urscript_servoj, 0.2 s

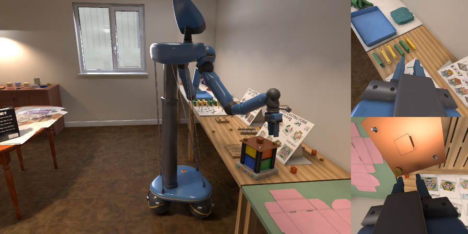R joints 77 43 81 0 -114 111, 214 -799 1026, 3 -17 -98, 15 98 -16, 34. L joints 30 20 142 0 -112 0, 481 447 1155, 66 38 -65, 50 -87 0, 26. Torso joints 675. Base. Camera -757 -1711 1523, 35 88 -31, 93 -37 1
servoj([1.3443, 0.7538, 1.4108, -0.0046, -1.9892, 1.9422]) # right
rq_move(162) # right
servoj([0.5249, 0.3480, 2.4730, 0.0015, -1.9562, 0.0003]) # left
rq_move(185) # left
set_torso([0.675])
set_base([0.000, 0.000, 0.0000])

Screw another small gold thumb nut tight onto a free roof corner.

servoj([1.2908, 0.5971, 1.6848, -0.0037, -1.9817, 1.7774]) # right
rq_move(140) # right
servoj([0.5255, 0.3479, 2.4720, 0.0026, -1.9550, 0.0004]) # left
set_base([0.000, 0.000, 0.0003])
